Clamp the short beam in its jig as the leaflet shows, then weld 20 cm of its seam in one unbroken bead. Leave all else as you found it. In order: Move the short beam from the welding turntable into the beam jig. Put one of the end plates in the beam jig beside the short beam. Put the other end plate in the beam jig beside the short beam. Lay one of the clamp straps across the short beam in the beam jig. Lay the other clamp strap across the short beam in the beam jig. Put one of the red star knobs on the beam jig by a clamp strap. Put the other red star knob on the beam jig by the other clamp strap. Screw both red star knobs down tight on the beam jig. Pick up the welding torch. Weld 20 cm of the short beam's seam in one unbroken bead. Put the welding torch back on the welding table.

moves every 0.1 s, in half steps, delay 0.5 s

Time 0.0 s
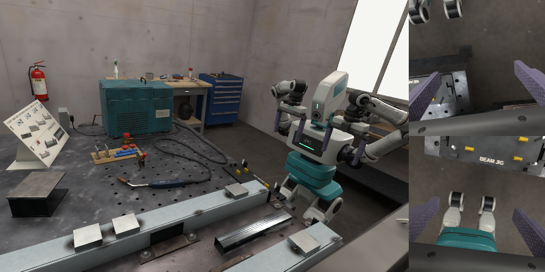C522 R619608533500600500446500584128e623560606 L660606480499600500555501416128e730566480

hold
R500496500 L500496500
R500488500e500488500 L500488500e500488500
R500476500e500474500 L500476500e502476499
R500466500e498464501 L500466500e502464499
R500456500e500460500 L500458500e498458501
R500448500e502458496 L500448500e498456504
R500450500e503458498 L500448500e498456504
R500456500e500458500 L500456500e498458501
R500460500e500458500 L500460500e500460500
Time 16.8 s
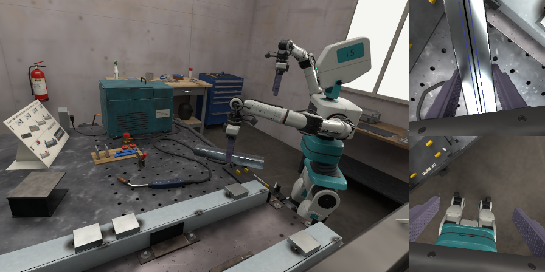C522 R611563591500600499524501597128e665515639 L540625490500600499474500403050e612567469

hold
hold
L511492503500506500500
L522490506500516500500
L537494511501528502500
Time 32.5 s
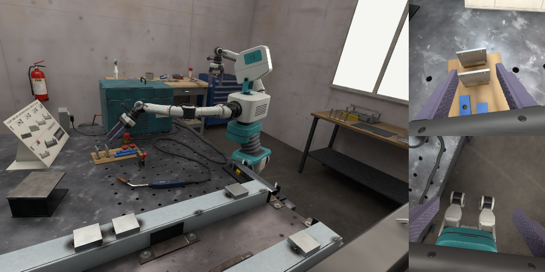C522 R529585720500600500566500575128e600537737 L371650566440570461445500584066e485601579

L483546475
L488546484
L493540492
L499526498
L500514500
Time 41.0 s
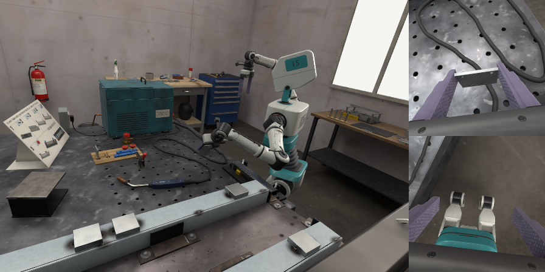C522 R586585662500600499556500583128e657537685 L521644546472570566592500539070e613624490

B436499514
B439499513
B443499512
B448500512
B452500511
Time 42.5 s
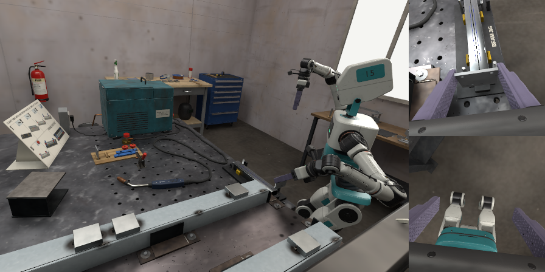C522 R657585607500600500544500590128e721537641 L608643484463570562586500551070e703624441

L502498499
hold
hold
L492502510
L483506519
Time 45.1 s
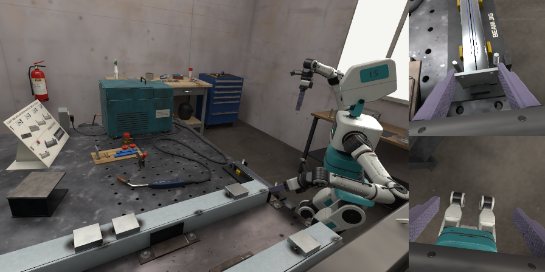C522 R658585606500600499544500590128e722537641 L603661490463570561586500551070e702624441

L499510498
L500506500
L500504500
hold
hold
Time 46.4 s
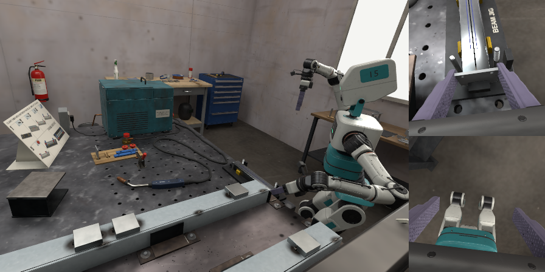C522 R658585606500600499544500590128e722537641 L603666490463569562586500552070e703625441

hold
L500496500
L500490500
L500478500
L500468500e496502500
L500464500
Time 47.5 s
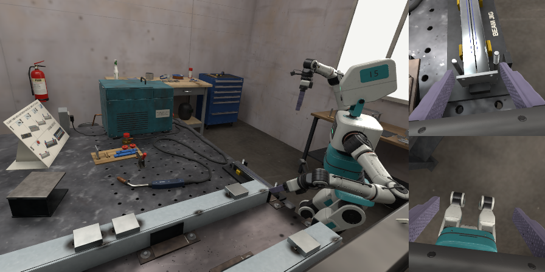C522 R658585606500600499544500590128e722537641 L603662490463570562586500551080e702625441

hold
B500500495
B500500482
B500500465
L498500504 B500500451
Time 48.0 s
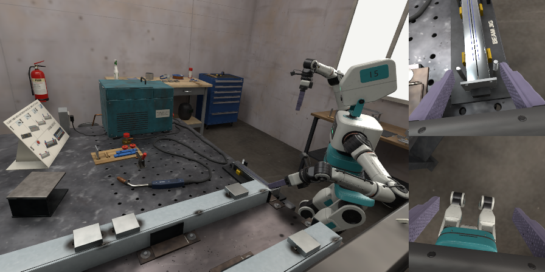C522 R658585606500600499544500590128e722537641 L603655490463570562586500552080e701623441

R502500503 L498500504500502500500 B500500442
R501500502 B500500439
B500500444
B500500455
B500500471
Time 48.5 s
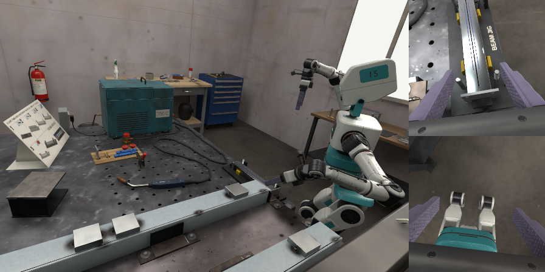C522 R661585610500600500549500587128e727537641 L599655498466569564588500547080e695623443

L501500497
R499500498 L501500495500498500500 B503500500
B509500502
L498500501 B515500501
B520500502
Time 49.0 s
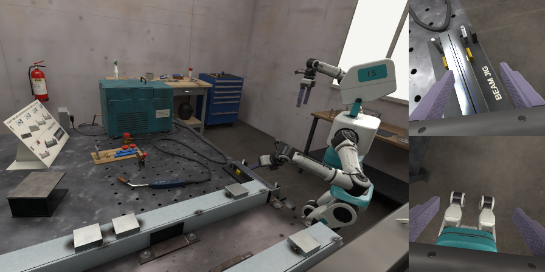C522 R673585627500600499567501574128e745537643 L588655532482569570597500525080e668623457

B525500503
B530500503
B535500503
B540500504
B544500504
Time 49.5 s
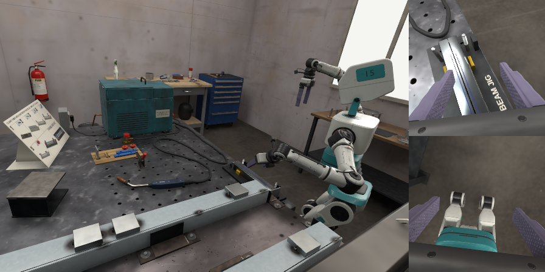C522 R671585630500600500567500574128e742537645 L585655534482569570597500526080e666623459

B548500505
B553501505
B557501506
B560500506
B563500506
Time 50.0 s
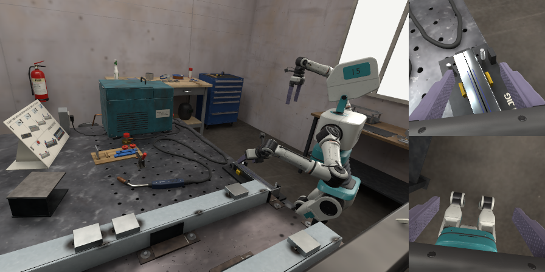C522 R655585642500600500566500575128e724537660 L571655545481569569596500527080e651623473

B565500506
B567501507
B570501507
B572500507
B572500507
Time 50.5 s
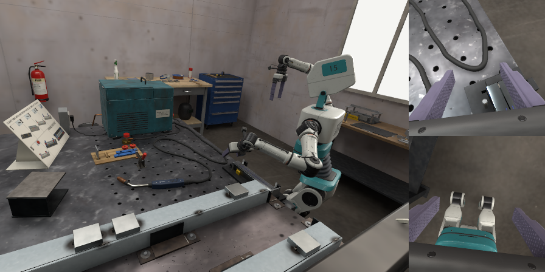C522 R630585661500600500565500576128e698537681 L548655562479569569596500529080e629623492

B572501508
B573501508
B573500507
B573500507
B571501507
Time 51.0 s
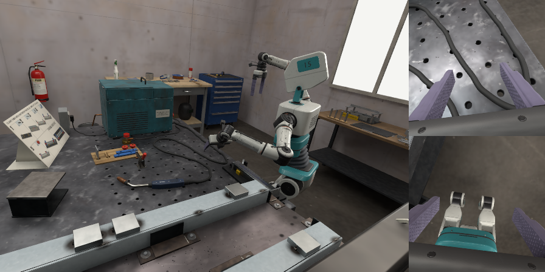C522 R599585683500600500563500578128e666537706 L520655583477570568595500531080e602623515

B570501507
B568500507
B566500507
B563500506
B560501506
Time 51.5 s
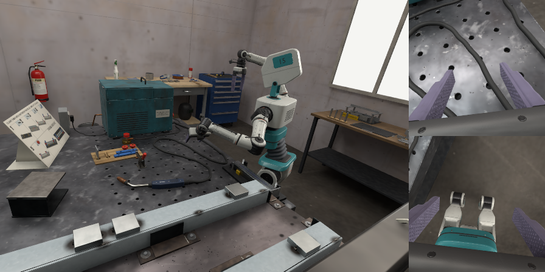C522 R565585706500600499560500580128e631537730 L489655603475570568594500534080e573623537

B556501506
B552500505
B549500505
B545500504
B540500504
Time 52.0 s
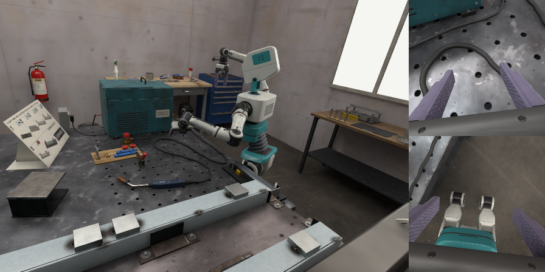C522 R534585726500600499558500581128e600537751 L461655621474570567593500537080e547623557

B535500504
B530500503
B525500502
B520500502
B515500502
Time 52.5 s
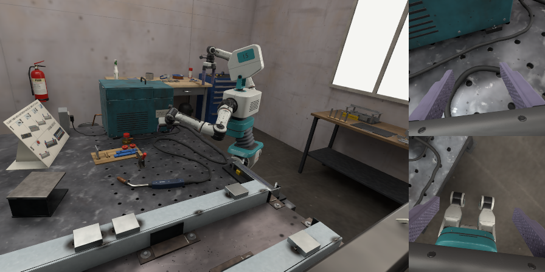C522 R513585739500600499557500582128e581537763 L441655632473570566592500538080e531623568

B509500501
hold
hold
hold
hold
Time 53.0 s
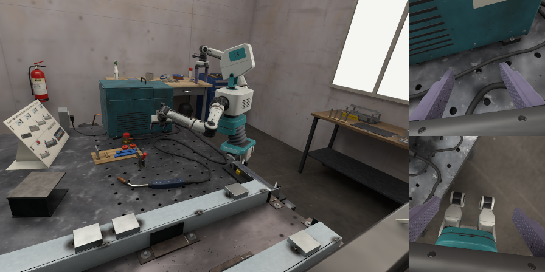C522 R499585747500600499556500583128e567537772 L428655640472570566592500539080e519623577

hold
L497498495496504505509
L492494491492510510500
L485488483485520518500
L478484474477528528500
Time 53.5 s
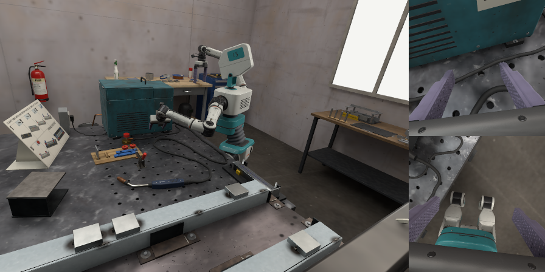C522 R498585748500600499556500583128e566537773 L427655640472569566592500539080e517623578

L471480466469536534500
L468478461465542539500
L468480461464544537500e471492506
L468484461465544535500
L467484459465546535500
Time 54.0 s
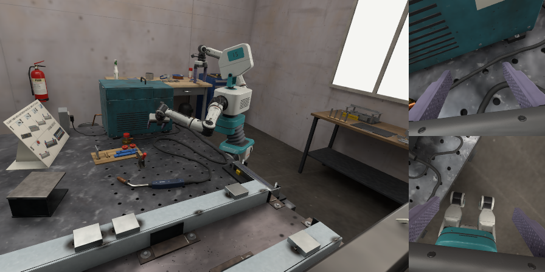C522 R497585748500600499556500583128e566537773 L425653638471571564594510531089e516622578

L467486459462546534500
L467486459461546532500
L467486459463546531500
L468490458462546530500
L468490458461548528500
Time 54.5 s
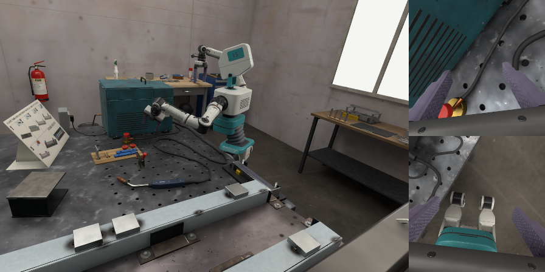C522 R497585748500600499556500583128e565537773 L415647627468580551586548480089e507618579

L467490459459550524500
L466490458459550524500
L466494458458550523500
L466494458458550520500
L467494459457550518500
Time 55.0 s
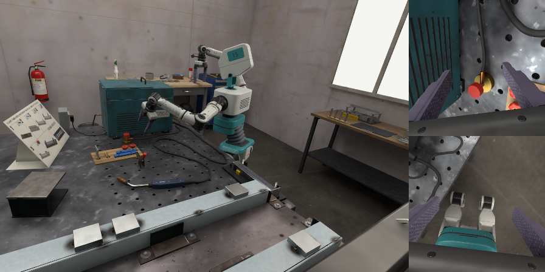C522 R497585748500600500556500583128e565537773 L407644616462585537549552430089e501614581

L468496458457550518500
L468496458458550515500
L467498459457550514500
L467498459456550512500
L467500457455550510500
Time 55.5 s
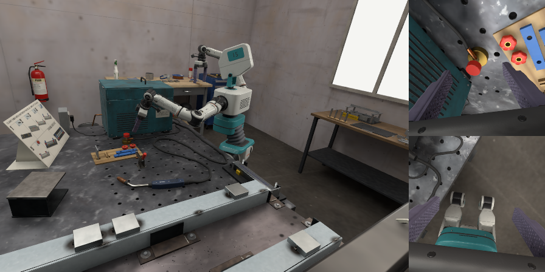C522 R497585748500600500556500583128e565537773 L397642604458588523499524403089e495609583

L467500459454550509500
L468502458456548508500
L467502459455550506500
L466504458451550503500
L466506458452550501500
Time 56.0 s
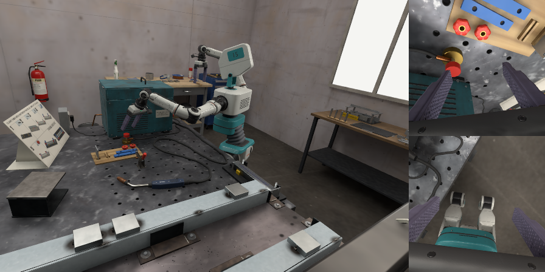C522 R497585748500600499556500583128e565537773 L389641594454588509456487411089e491607585

L468506458453550500500
L469508460452548498500
L468508461452546498500
L468508461451546496500
L467510459450546494500
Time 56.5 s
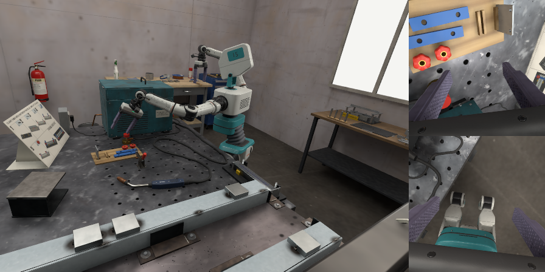C522 R497585748500600499556500583128e565537773 L379642581449586492422451461089e485604589

L468512461451546492500
Re501500502 L469512463450544490500e481490518
L468514461449544488500
L468514461449544488500
L472520465453538488500
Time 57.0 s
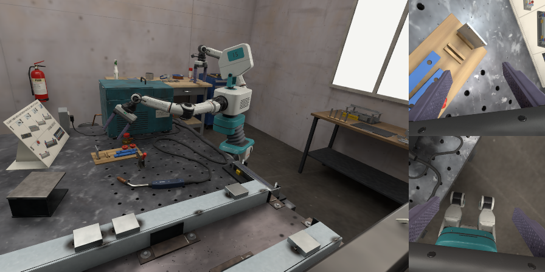C522 R497585748500600499556500583128e565537773 L371644571446582480416448516089e481603592

L477518472461532488500
L483510480472522491500
L488506488484514496500
L495504496492506498500
hold
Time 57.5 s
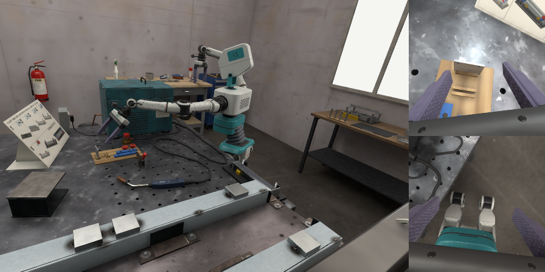C522 R497585748500600499556500583128e565537773 L361648560442573465434482573089e473602600

L500500500
hold
hold
hold
hold
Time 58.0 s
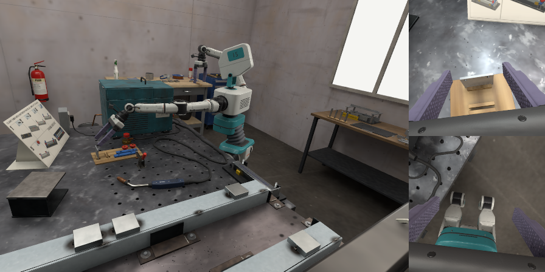C522 R497585748500600500556500583128e565537773 L358651556440570461445500584089e471603603

hold
Le503510498
hold
Le501510497
Re498500501 Le500512500
L498498501
Le500512500
Re500500500 L497502499e498512501
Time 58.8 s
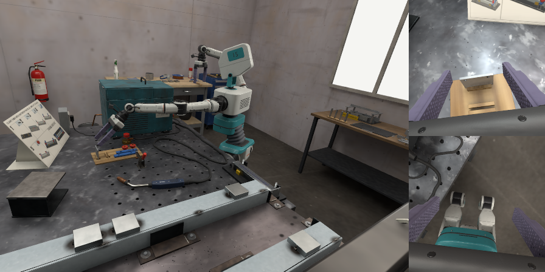C522 R497585748500600499556500583128e565537773 L358651556440570461445500583089e471604603

L496512493
L494526490
L489538490
L490544487498498501500
L494542494
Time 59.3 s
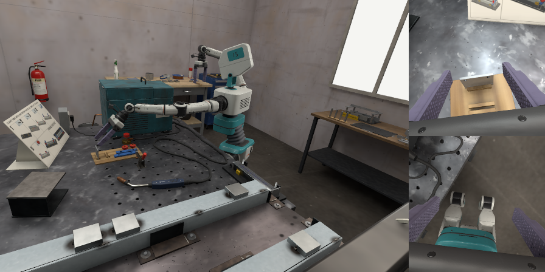C522 R497585748500600499556500583128e565537774 L357651556440570460445500583089e470606603

L499534498e484514528
L501520497e490508518
L500510500e497504506
L500504500
hold
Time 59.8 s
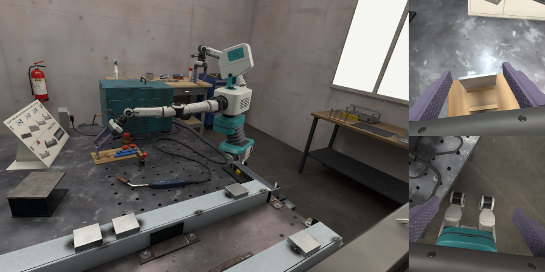C522 R497585748500600499556500583128e565537774 L356660554440569460444500583089e464610612

hold
hold
hold
L500500500500500500465
hold
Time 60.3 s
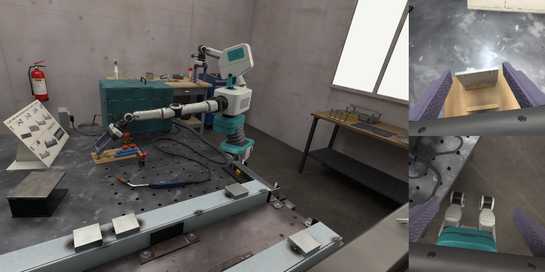C522 R497585748500600499556500583128e565538773 L356664553440569460444500583089e463611615

hold
hold
hold
hold
hold
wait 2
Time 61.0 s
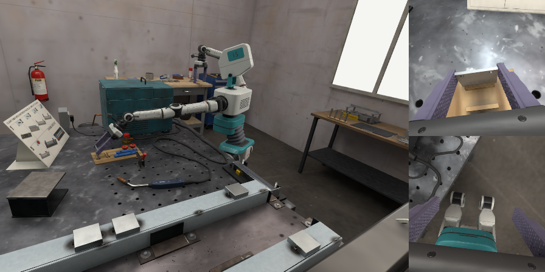C522 R497585748500600499556500583128e565538773 L355664553440569460444500583070e463611615

L500496500
L500488500
L499470498
L497452499
L502444503
L506446510
L514446512
L522436526
L531426537
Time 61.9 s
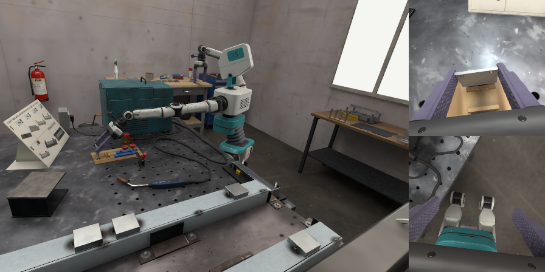C522 R497585748500600500556500583128e565538773 L355658553440569460444500583070e463609614

L541420546
L548416553
L551416558
L551416558
L547424551
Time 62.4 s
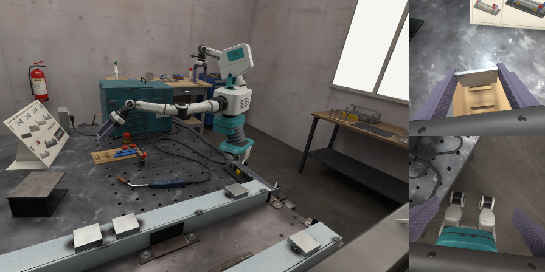C522 R497585748500600499556500583128e565538773 L359643558440569459444501583070e472605601

L539434547
L528450535
L518468522
L507486512
L501494506
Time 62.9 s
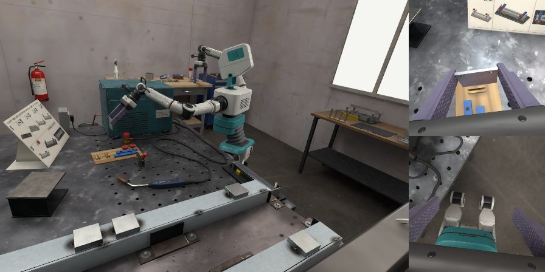C522 R497585748500600499556500583128e565538773 L373621572440569459444500583070e482603591

hold
hold
L500500500
B498500503
B496500509
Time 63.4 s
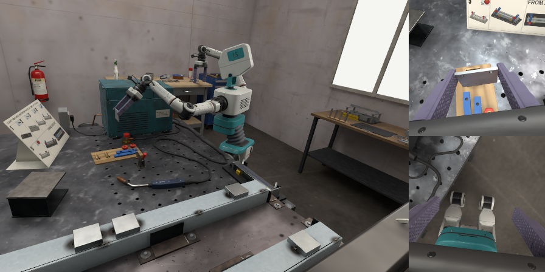C522 R497585748500600500556500583128e565538773 L379611579440569460444500583070e482602591

B493500518
B491500526
L502498496 B488500533
B485499540
R501500497 L503498498 B482499547
L503498498 B479499553
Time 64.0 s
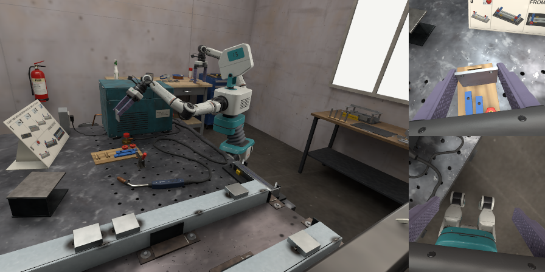C522 R497585746500600499554500584128e565538772 L382611575441569458443500582070e487602588

B477499559
B476499565
L502498499 B474498569
B472498573
B471498576
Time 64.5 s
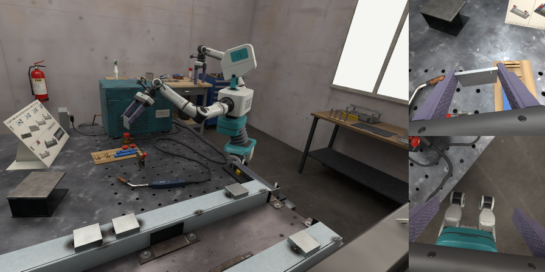C522 R498585729500600499541500591128e560538765 L409611543448569450431500573070e513602571

L503498501 B471498579
R500500500 B470497581
L501498502500498500500 B469497582
B469498582
B469498581
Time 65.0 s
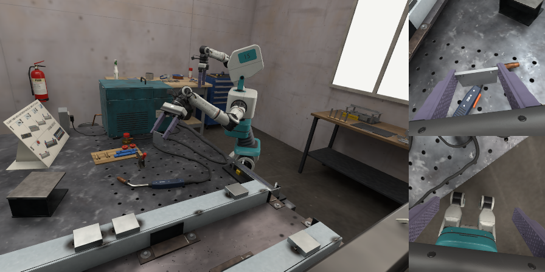C522 R503585705500600500519500598128e556538755 L460611503461569440416500555070e551602555

B470498580
B471498578
B472498575
B473498571
B474498567
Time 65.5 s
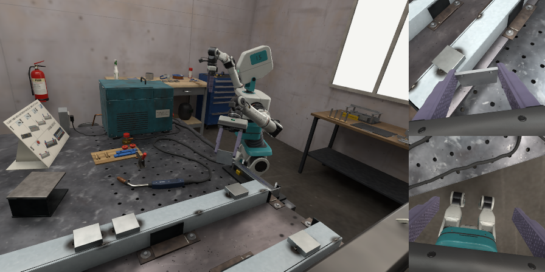C522 R519585675500600500488500599128e553538739 L541611470482569430403500526070e610602548

L498498501 B476499562
B479499557
B481499551
L496498500 B484499544
B486500537
